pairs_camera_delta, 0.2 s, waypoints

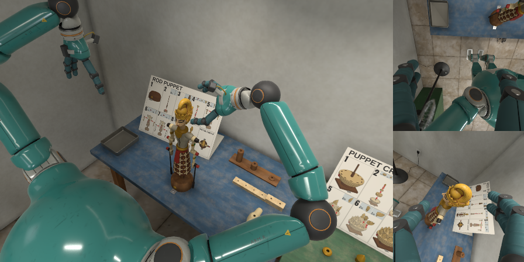R 9 -83 822, -68 2 73, 26 -93 27, 97, tips 0 -58 146, 12 57 147, -12 57 147. L -354 -159 846, -4 73 69, 80 44 -41, 126, tips 0 75 145, 12 -74 147, -12 -74 147. Base. Camera 991, 4 -73 -69

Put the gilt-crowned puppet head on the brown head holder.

R: position x=+14 y=+6 z=+18 rotation rx=-4.6 ry=-5.3 rz=+15.7 grip=+1 thumb thumb_x=+0 thumb_y=-1 thumb_z=+0 index index_x=+0 index_y=+1 index_z=+0 middle middle_x=+0 middle_y=+1 middle_z=+0 | L: position x=+0 y=+0 z=+0 | base forward=+0 left=+0 turn_left=+0.0
